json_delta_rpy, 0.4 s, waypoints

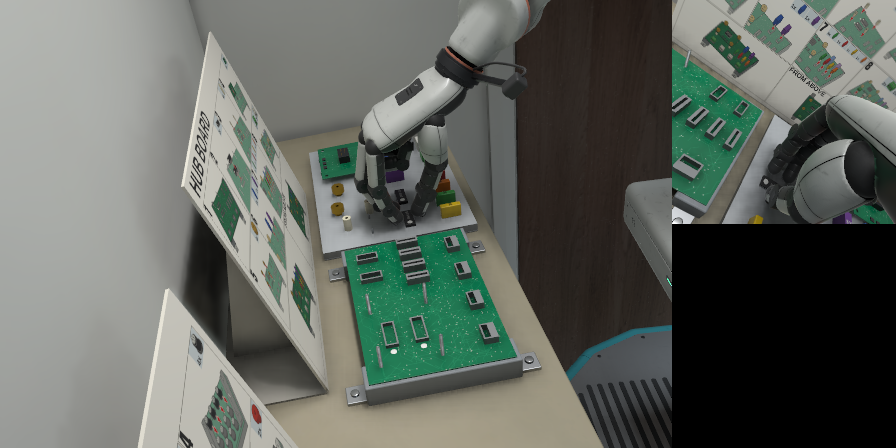R 532 14 25, 7 2 -100, 99 11 7, 12, tips 22 50 177, 34 83 178, 9 84 178, -14 57 94, -30 56 84. Camera 528 809 561, 11 -82 -57, -99 -2 -17

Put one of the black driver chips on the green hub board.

{"arm": {"position": {"x": 0.4, "y": -1.0, "z": -3.3}, "rotation": {"roll": -0.4, "pitch": -0.3, "yaw": 0.0}, "thumb": {"thumb_x": 0.1, "thumb_y": -0.2, "thumb_z": 0.1}, "index": {"index_x": -0.4, "index_y": -0.1, "index_z": 0.4}, "middle": {"middle_x": -0.1, "middle_y": -0.7, "middle_z": 0.5}, "ring": {"ring_x": -0.1, "ring_y": 0.6, "ring_z": -0.7}, "little": {"little_x": 0.5, "little_y": 0.1, "little_z": 0.0}}}
